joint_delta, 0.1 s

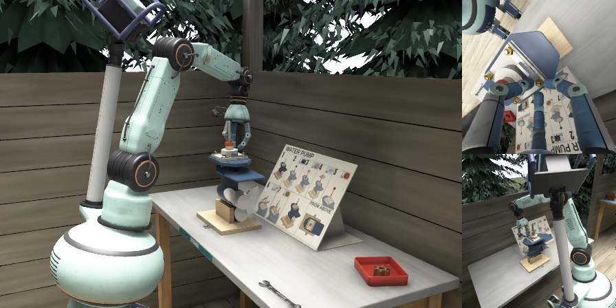R joints -23 7 92 -9 82 11, 385 131 1003, -16 -14 -98, 96 23 -19, 19, tips 0 -18 146, 15 9 147, -15 8 147. Torso joints 141. Base. Camera -430 -1376 1313, 46 87 -20, 88 -47 0

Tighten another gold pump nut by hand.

R500500500500500228501t500500500i500500500m500500500 B500500500
